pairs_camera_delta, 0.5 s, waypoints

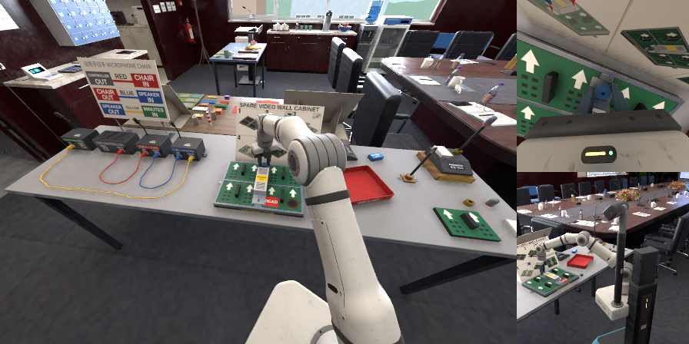R 28 -37 840, 0 70 72, 94 -24 23, 32. Base. Camera 1428, 0 -70 -71

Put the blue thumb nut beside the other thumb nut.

position x=+0 y=-1 z=+0 rotation rx=+0.0 ry=+19.6 rz=+20.0 grip=-32 | base forward=+0 left=+0 turn_left=+0.0
